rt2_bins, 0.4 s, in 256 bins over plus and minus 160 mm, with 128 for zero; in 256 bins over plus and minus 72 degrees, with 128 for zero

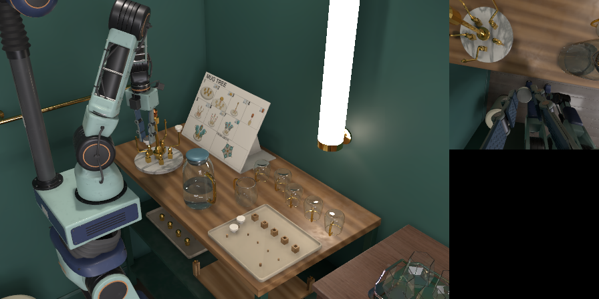R 309 236 1034, 2 0 -100, 42 -91 1, 28. Base. Camera -392 -1197 1894, 51 70 -51, 80 -59 -2

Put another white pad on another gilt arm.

0 145 215 142 128 127 134 218 128 128 128
